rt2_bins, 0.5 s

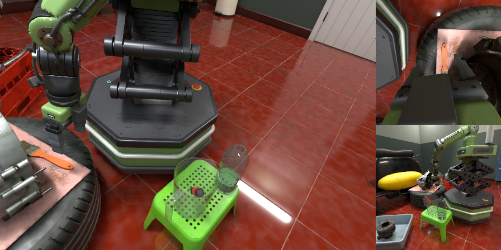R 344 -208 340, 4 -12 -99, 95 -32 8, 77. Camera 776 16 798, -73 14 -67, 8 99 12

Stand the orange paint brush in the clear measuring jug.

0 128 122 110 127 130 129 47
